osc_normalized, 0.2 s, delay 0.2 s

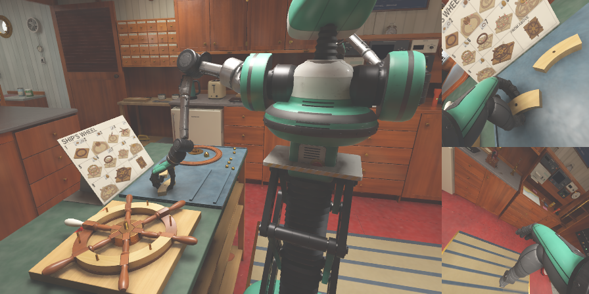R 596 14 471, 0 0 -100, 100 0 0, 96, tips 15 -12 123, 21 106 124, 4 106 125, -13 107 122, -28 104 102. L -75 583 27, 0 0 -100, 21 -98 0, 43, tips 15 -18 124, 24 -75 125, 7 -76 126, -10 -40 66, -21 -39 60. Base. Camera -876 -70 558, 85 40 -34, 42 -91 -2

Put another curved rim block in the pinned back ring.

[0.000, 0.000, 0.000, 0.000, 0.000, 0.000, -1.00, 0.000, 0.000, 0.000, 0.000, 0.000, 0.000, 0.000, 0.000, 0.000, 0.000, 0.000, 0.000, 0.000, 0.000, 0.000, 0.000, 0.000, 0.000, 0.000, 0.000, 0.000, 0.33, 0.000, -0.015, 0.000, 0.000, 0.016, 0.000, 0.000, 0.019, 0.000, 0.000, 0.000, 0.000, 0.000, 0.000, 0.000, 0.000, 0.000, 0.000]
